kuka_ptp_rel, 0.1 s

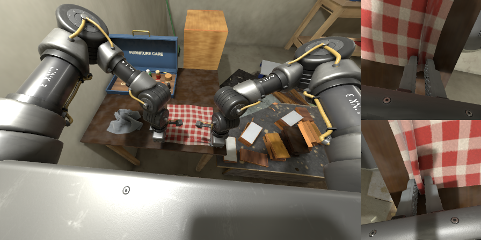R joints 93 15 -117 129 -67 -14 -69, 356 -133 13, 0 0 -100, 100 0 0, 13. L joints 99 8 -127 127 -55 -13 112, 358 114 13, 0 0 -100, -100 1 0, 14. Torso joints 705. Head 5 58. Camera 117 6 586, 53 5 -85, 9 -100 0

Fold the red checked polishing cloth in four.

R: PTP_REL {A1 0.04, A2 0.09, A3 0.10, A4 -0.62, A5 0.06, A6 0.36, A7 -0.66}
R: GRIP(6.2)
L: PTP_REL {A1 0.03, A2 0.13, A3 0.02, A4 -0.40, A5 0.03, A6 0.29, A7 -0.45}
L: GRIP(6.7)
